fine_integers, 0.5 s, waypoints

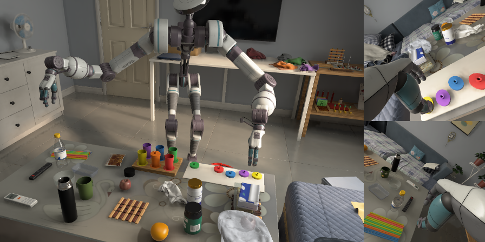R 520 -852 354, 7 -1 -100, 96 -25 7, 27, tips 21 25 153, 22 90 154, 9 54 93. L 804 333 126, 0 -1 -100, -97 25 0, 67, tips 21 -14 153, 30 -102 155, 6 -102 154. Camera 2145 -167 967, -91 7 -41, 6 100 3
51992,-85187,35419,24432,18872,779,2655,2135,2538,15332,2196,9041,15449,867,5426,9282,80398,33349,12591,19183,-24781,92,6747,2111,-1413,15339,3023,-10170,15462,558,-10230,15446

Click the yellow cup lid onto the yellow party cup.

52001,-85192,35397,24433,18874,765,2657,2147,2569,15296,2178,8995,15442,860,5365,9236,81289,37948,6301,19247,-24792,99,6778,2123,-1475,15336,3019,-10134,15489,562,-10245,15447
